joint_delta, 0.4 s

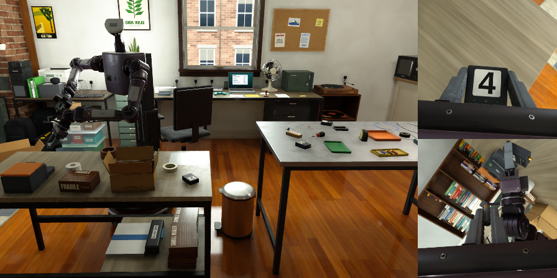R joints 63 84 -101 132 10 -4 -160, 461 -128 252, 66 68 -32, -67 34 -65, 9. L joints 28 19 -48 88 -24 -55 -113, 592 10 79, 60 -21 -78, -20 -97 11, 54. Torso joints 747. Base. Camera 1158 1778 710, -70 -63 -34, -67 74 1

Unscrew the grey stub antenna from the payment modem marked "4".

R501501501501497499502491 L531507429410532592409490 B500500500
